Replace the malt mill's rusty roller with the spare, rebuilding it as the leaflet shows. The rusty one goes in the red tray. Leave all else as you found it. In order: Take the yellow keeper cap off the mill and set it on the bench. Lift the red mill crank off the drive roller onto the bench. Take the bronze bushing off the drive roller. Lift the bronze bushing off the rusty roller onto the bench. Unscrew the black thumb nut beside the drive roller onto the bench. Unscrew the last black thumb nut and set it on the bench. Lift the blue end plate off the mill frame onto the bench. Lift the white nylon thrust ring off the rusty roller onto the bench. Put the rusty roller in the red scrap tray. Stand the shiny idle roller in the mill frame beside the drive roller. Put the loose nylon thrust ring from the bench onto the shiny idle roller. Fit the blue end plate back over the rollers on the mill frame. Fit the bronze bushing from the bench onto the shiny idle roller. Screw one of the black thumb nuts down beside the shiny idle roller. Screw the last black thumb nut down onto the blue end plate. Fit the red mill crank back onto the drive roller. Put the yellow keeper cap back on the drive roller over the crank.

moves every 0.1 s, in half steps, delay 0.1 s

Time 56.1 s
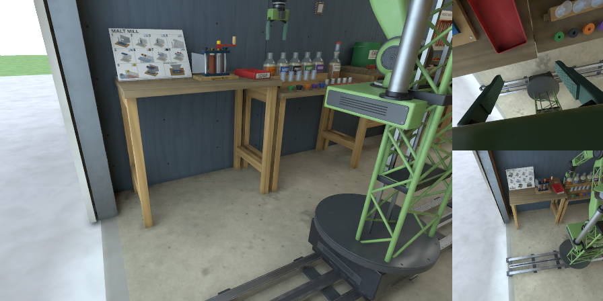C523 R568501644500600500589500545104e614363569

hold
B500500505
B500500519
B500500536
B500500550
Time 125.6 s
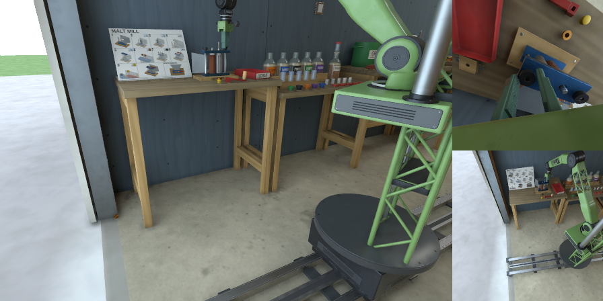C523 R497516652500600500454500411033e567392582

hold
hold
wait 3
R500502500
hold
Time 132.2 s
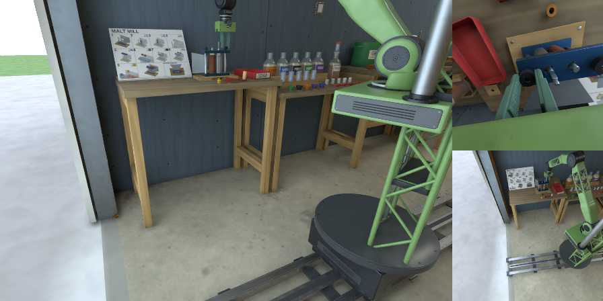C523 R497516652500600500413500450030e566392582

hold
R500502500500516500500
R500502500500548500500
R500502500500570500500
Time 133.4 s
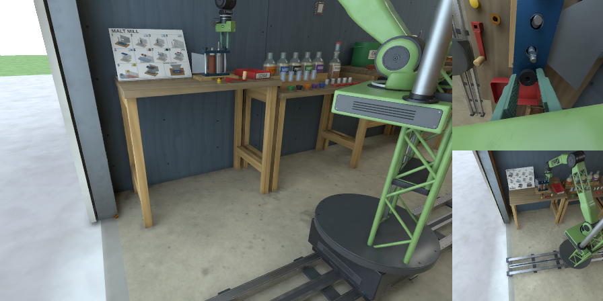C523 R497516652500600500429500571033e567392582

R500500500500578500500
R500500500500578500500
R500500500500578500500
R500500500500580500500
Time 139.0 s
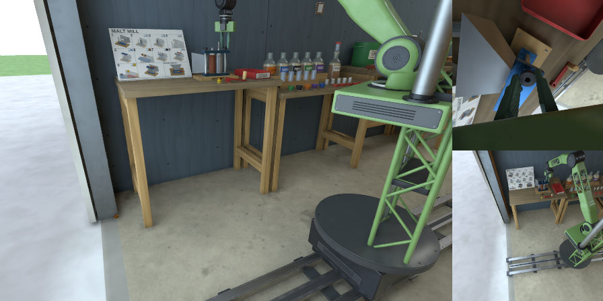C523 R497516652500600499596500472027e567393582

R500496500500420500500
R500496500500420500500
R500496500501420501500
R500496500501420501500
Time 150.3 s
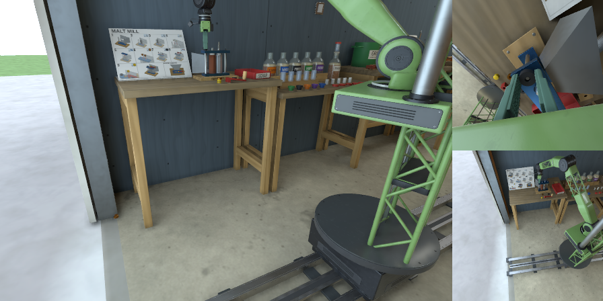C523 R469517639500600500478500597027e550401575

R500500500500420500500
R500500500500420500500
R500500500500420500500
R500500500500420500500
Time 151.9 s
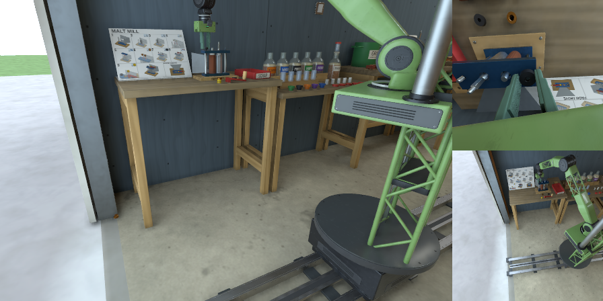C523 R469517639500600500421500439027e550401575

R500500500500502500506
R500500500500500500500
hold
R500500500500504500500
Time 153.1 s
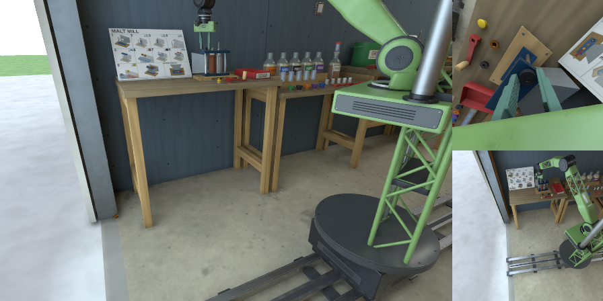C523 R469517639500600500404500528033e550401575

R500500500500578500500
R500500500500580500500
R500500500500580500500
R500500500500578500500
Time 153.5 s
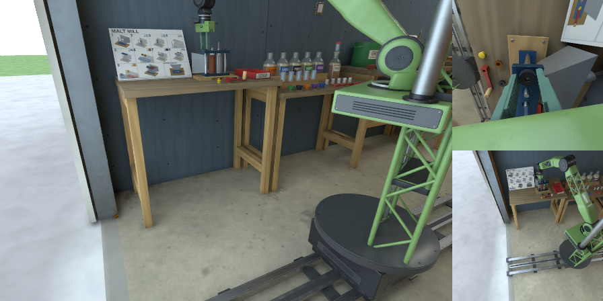C523 R469517639500600500437500578033e550401575

R500500500500578500500
R500500500500578500500
R500500500500580500500
R500500500500580500500
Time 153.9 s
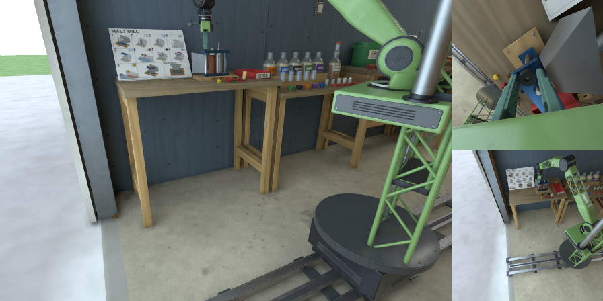C523 R469517639500600500493500600033e550401575

R500500500500578500500
R500500500499578501500
R500500500499578501500
R500500500500580500500
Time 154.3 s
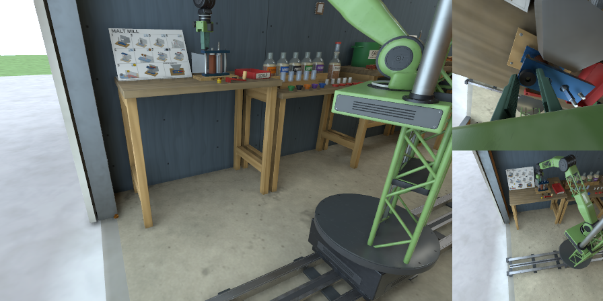C523 R469517639500600500551500586033e550401575

R500500500500580500500
R500500500500578500500
R500500500500578500500
R500500500500578500500
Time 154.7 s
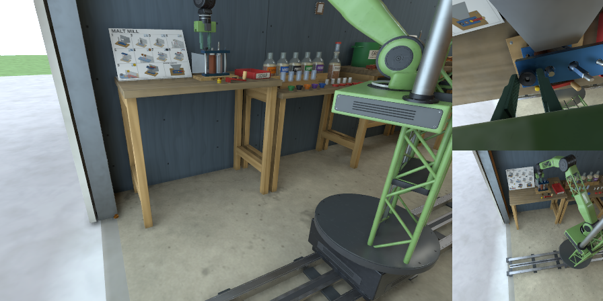C523 R469517639500600500591500541033e550401575

R500500500500578500500
R500500500500580500500
R500500500500580500500
R500500500500578500500
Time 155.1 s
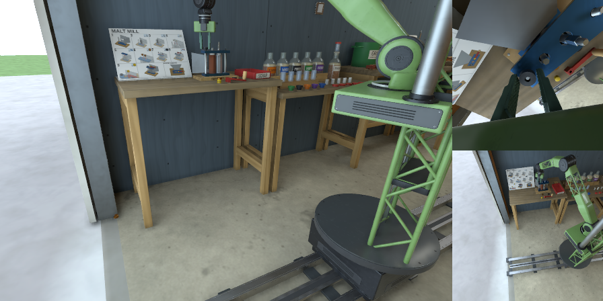C523 R469517638500600500598500481033e550401575

R500500500500578500500
R500500500500580500500
R500500500500580500500
R500500500500578500500
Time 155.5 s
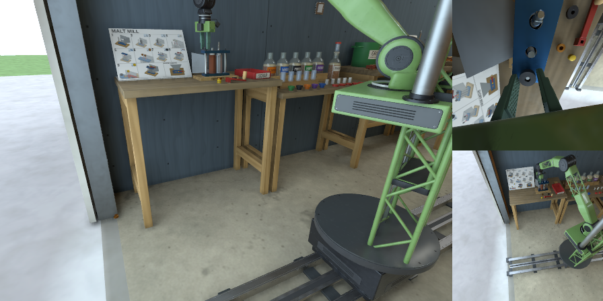C523 R469517639500600500570500428033e550401575

R500500500499578501500
R500500500499578501500
R500500500500578500500
R500500500501580499500
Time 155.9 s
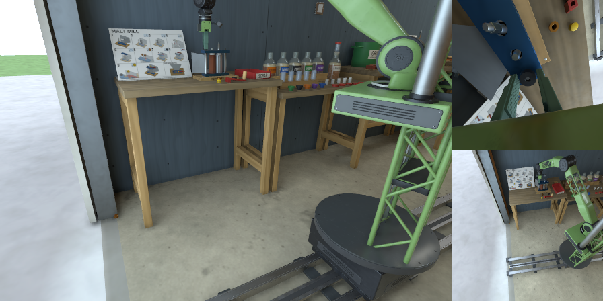C523 R469517639500600500517500401033e550401575

R500500500500580500500
R500500500500570500500
R500500500500542500500
hold
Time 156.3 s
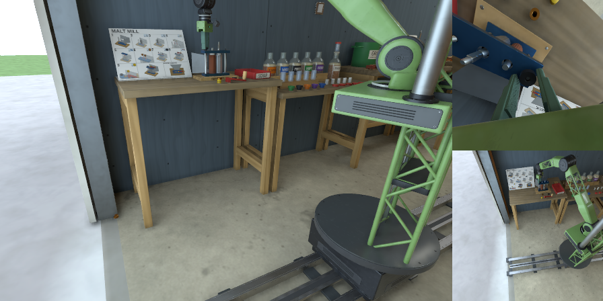C523 R469517639500600500463500407033e550401575

hold
R500500500500500500467
hold
hold
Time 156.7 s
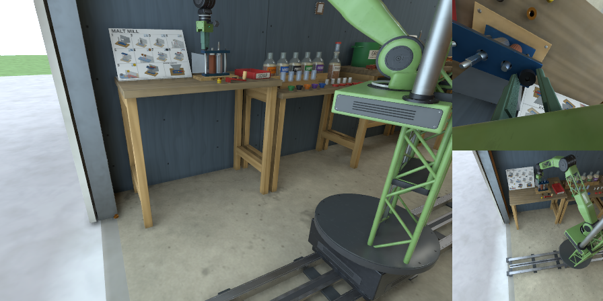C523 R469517638500600500460500408030e550401575

hold
R500500500500498500500
R500498500500478500500
R500498500500446500500
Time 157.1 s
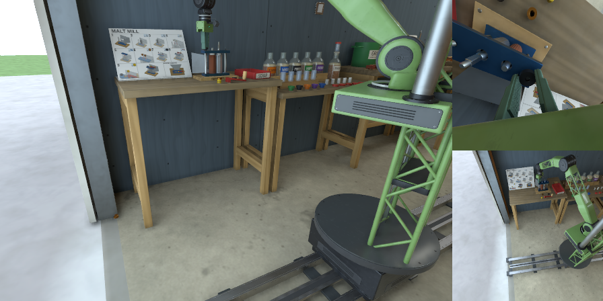C523 R469517639500600500463500407027e550401575

R500498500500426500500
R500498500500422500500
R500498500500422500500
R500498500500420500500
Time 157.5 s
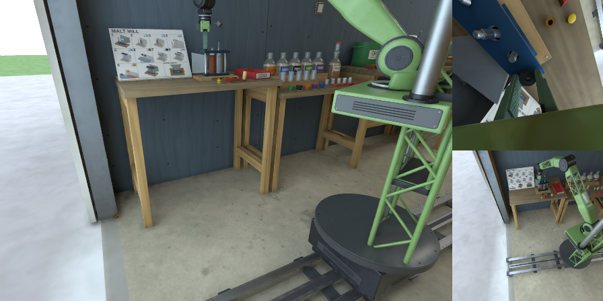C523 R469517638500600500517500401027e550401575

R500498500500420500500
R500498500500422500500
R500498500500422500500
R500498500500420500500
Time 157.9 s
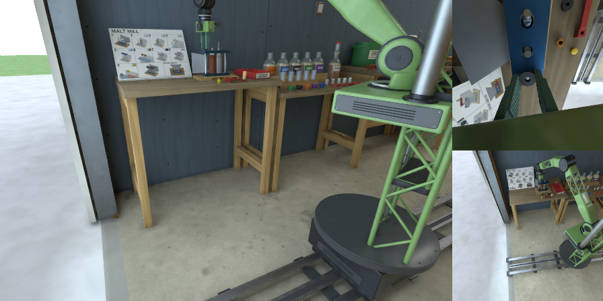C523 R469517638500600500570500429027e550401575

R500498500500420500500
R500498500500422500500
R500498500500422500500
R500498500500420500500
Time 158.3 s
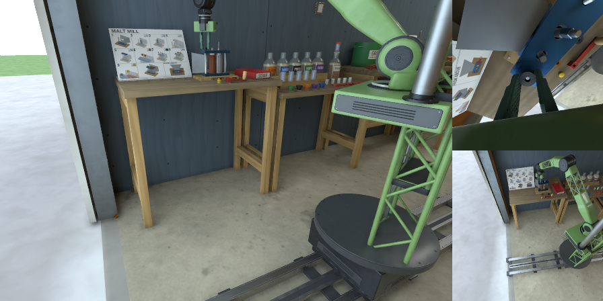C523 R469517638500600500598500482027e550401575

R500498500500420500500
R500498500501422501500
R500498500501422501500
R500498500500420500500
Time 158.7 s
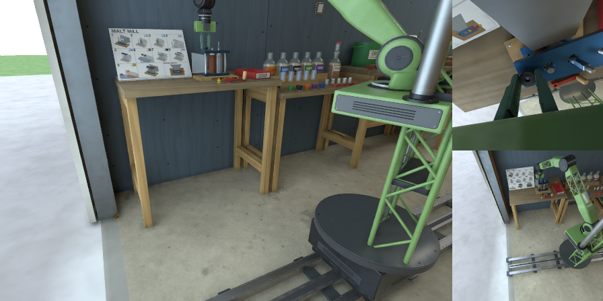C523 R469517638500600500591500542027e550401575

R500498500500420500500
R500498500500422500500
R500498500500422500500
R500498500500420500500
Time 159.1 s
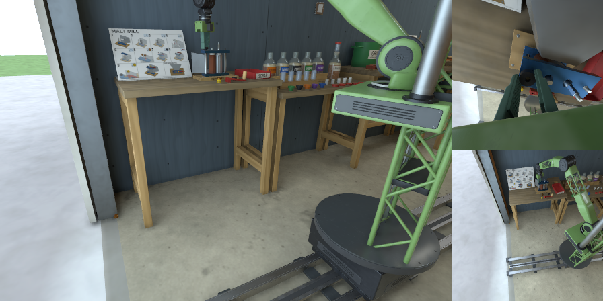C523 R469517638500600500551500586027e550401575

R500498500500420500500
R500498500500422500500
R500498500500422500500
R500498500500420500500
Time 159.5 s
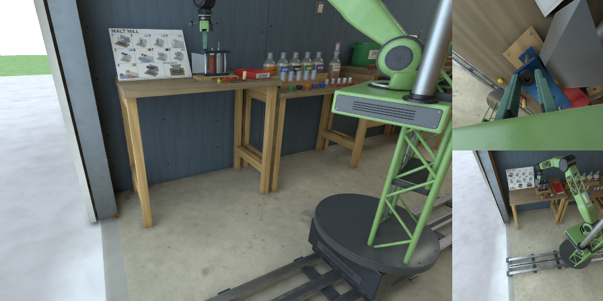C523 R469517639500600500492500600027e550401575

R500498500500420500500
R500498500500422500500
R500498500500422500500
R500498500500420500500
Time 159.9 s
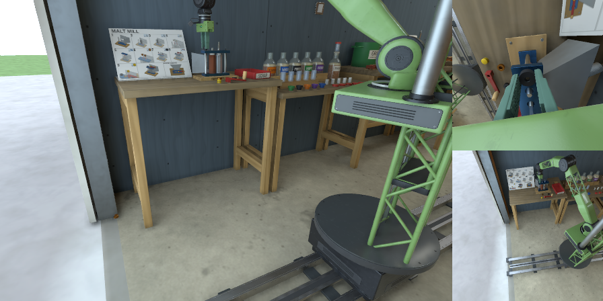C523 R469517639500600500436500577027e550401575

R500498500500420500500
R500498500500422500500
R500498500500422500500
R500498500500420500500
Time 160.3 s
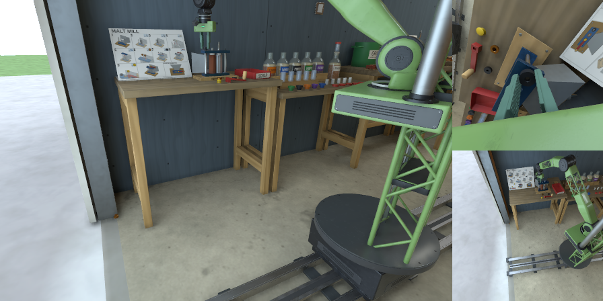C523 R469517639500600500404500527027e550401575

R500498500500420500500
R500498500500422500500
R500498500500422500500
R500498500500422500500
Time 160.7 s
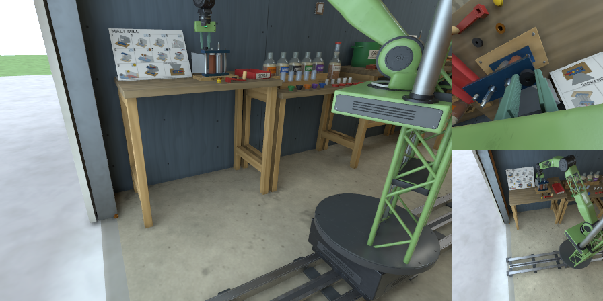C523 R469517639500600500406500467027e550401575

R500498500500448500500
R500498500500480500500
hold
hold
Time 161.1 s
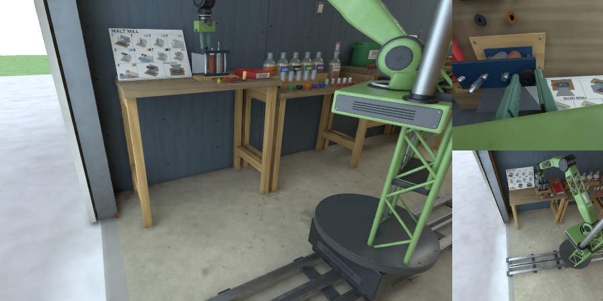C523 R469517639500600500421500439027e550401575

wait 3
R500496500
hold
hold
R500496500500500500510
R500496500500500500506
hold
hold
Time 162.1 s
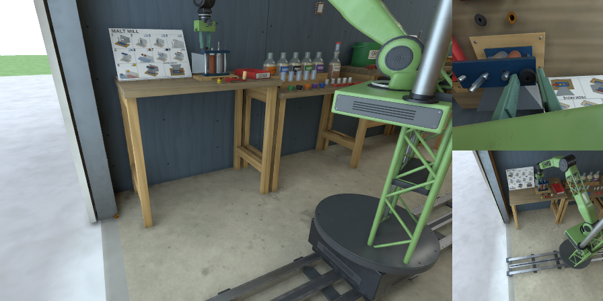C523 R469516639500600500421500439033e550401575

R500502500500514500500
R501502499500544500500
R501500499500568500500
R500500500500578500500
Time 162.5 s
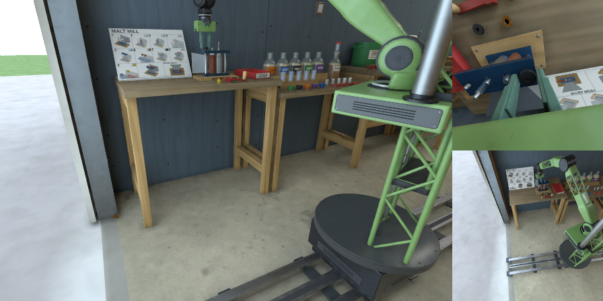C523 R469517638500600500409500458033e550401575

R500500500500580500500
R500500500500580500500
R500500500500578500500
R500500500500578500500
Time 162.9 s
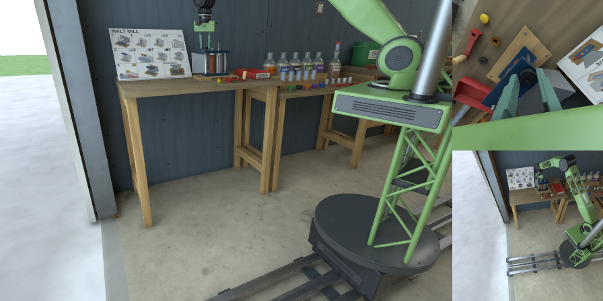C523 R469516638500600500402500518033e550400575

R500500500500580500500
R500500500500580500500
R500500500500578500500
R500500500500578500500
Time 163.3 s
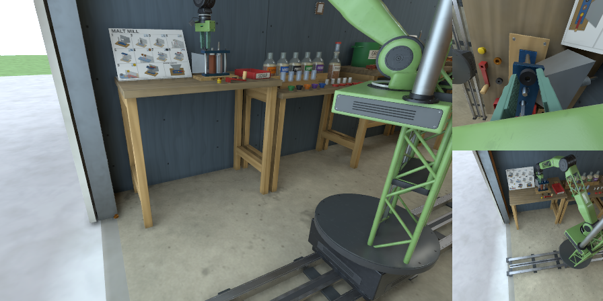C523 R469517638500600500430500572033e550401575

R500500500500578500500
R500500500500578500500
R500500500500580500500
R500500500500580500500
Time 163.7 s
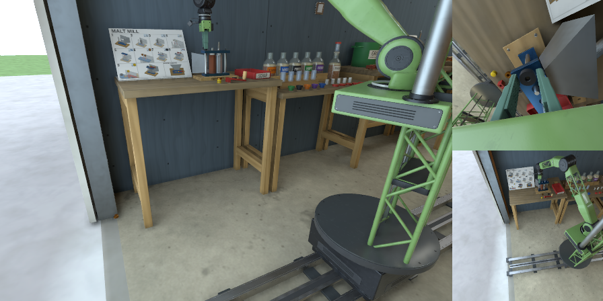C523 R469517638500600500483500599033e550401575

R500500500499578501500
R500500500499578501500
R500500500500580500500
R500500500500580500500
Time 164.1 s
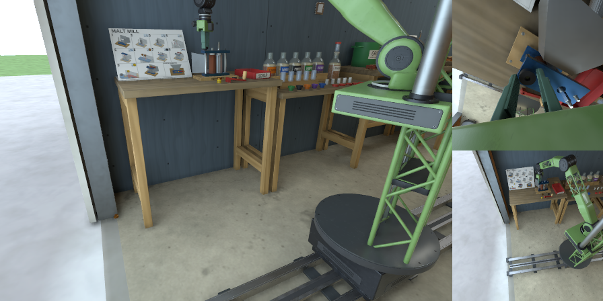C523 R469517638500600500543500590033e551400575

R500500500500578500500
R500500500500578500500
R500500500500578500500
R500500500500578500500
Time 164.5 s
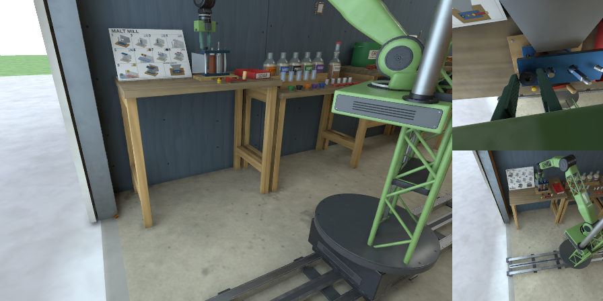C523 R469517638500600500587500549033e550400575

R500500500500580500500
R500500500500580500500
R500498500500578500500
R500500500500578500500
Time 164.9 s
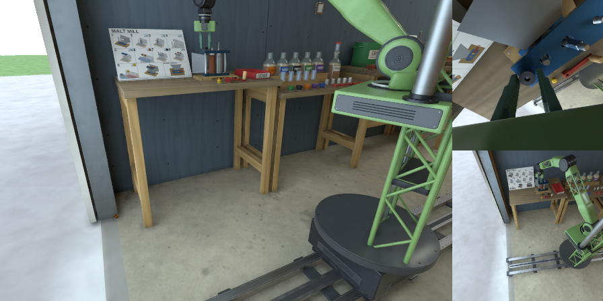C523 R469516638500600500600500491033e550400575

R500502500499578501500
R500500500499580501500
R500500500500580500500
R500500500500578500500
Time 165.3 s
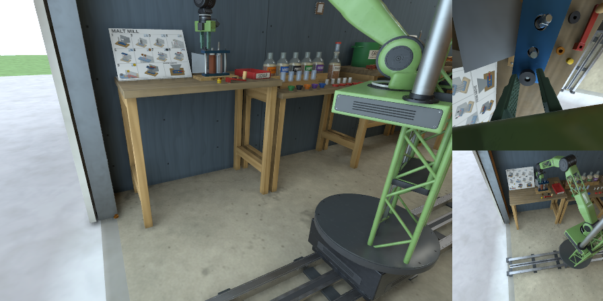C523 R469517639500600500576500435033e551400575

R500500500500578500500
R500500500500578500500
R500500500500578500500
R500500500500580500500
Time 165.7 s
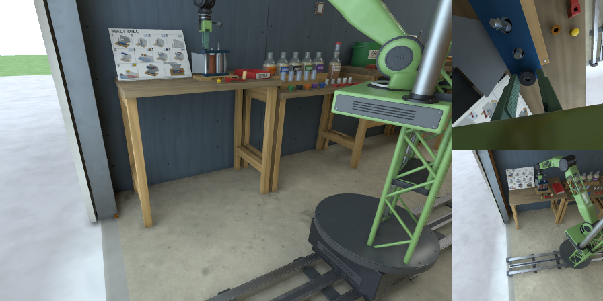C523 R469517638500600500526500403033e550400575

R500500500500580500500
R500500500500578500500
R500500500500560500500
R500500500500528500500
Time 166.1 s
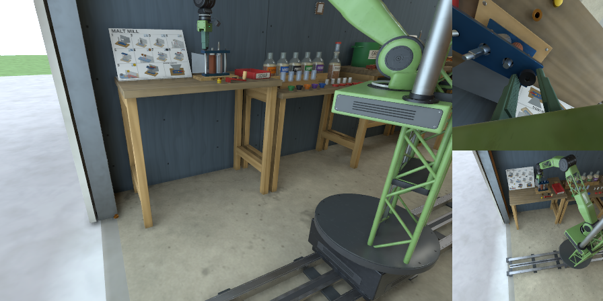C523 R469517638500600500467500405033e550400575

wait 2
R500500500500500500500
hold
R500500500500500500467
hold
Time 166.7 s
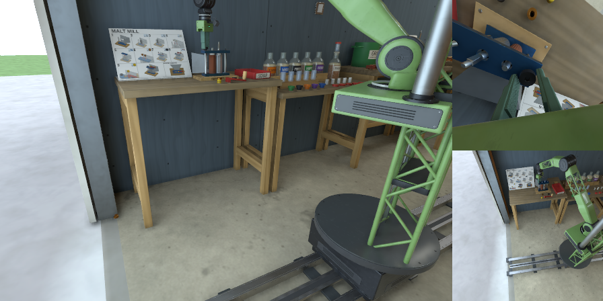C523 R469517638500600500461500408033e550400575

hold
hold
hold
hold
